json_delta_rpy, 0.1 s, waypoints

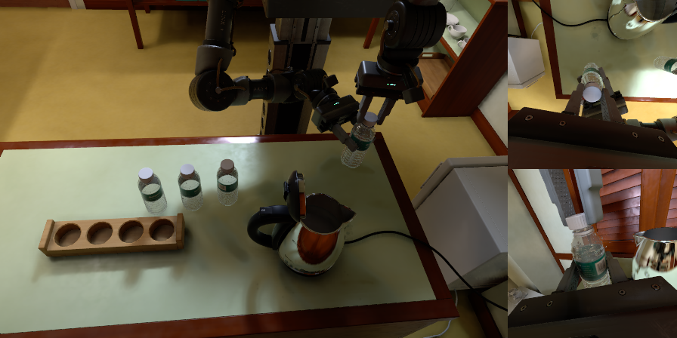R 518 5 1008, 91 41 -8, 41 -91 0, 45. L 516 2 1085, 0 0 -100, -21 -98 0, 31. Camera 998 -328 1568, -59 11 -80, 10 99 5

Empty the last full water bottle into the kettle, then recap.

{"right": {"position": {"x": -0.8, "y": 0.4, "z": 1.1}, "rotation": {"roll": -0.1, "pitch": 0.4, "yaw": 1.4}, "grip": 0.37}, "left": {"position": {"x": 0.5, "y": -0.7, "z": -3.0}, "rotation": {"roll": -0.1, "pitch": 0.0, "yaw": -16.5}, "grip": 0.00}}
